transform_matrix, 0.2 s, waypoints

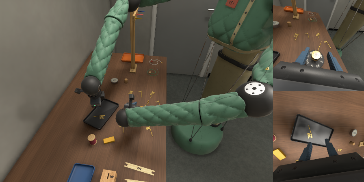R 943 -159 134, -15 -31 -94, -39 -85 35, 44. L 738 -32 104, -74 -46 -50, -53 85 0, 60. Camera 1082 464 804, -39 -61 -69, -85 53 0
right matrix: 0.910 -0.388 -0.145 0.943 -0.414 -0.854 -0.315 -0.159 -0.002 0.347 -0.938 0.134; gripper: 0.044
left matrix: -0.421 -0.528 -0.737 0.738 -0.261 0.849 -0.459 -0.032 0.868 -0.001 -0.496 0.104; gripper: 0.060

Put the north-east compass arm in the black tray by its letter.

right matrix: 0.910 -0.388 -0.145 0.943 -0.414 -0.854 -0.315 -0.159 -0.001 0.347 -0.938 0.133
left matrix: -0.419 -0.527 -0.739 0.742 -0.260 0.850 -0.458 -0.026 0.870 0.000 -0.493 0.127
